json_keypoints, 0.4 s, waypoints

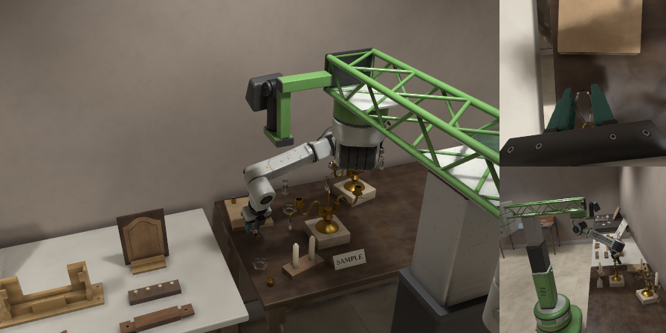R 693 185 853, 40 3 -92, 9 -100 0, 28. Base. Camera -704 649 1947, 83 -27 -49, -33 -94 -3
{"arm": {"points": [644.9, 180.9, 962.6, 690.9, 208.6, 852.7, 695.3, 161.1, 852.9]}, "base": [0.0, 0.0, 0.000]}

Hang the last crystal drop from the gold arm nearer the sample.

{"arm": {"points": [684.8, 124.2, 1095.7, 720.2, 141.0, 980.1, 713.4, 96.4, 980.3]}}
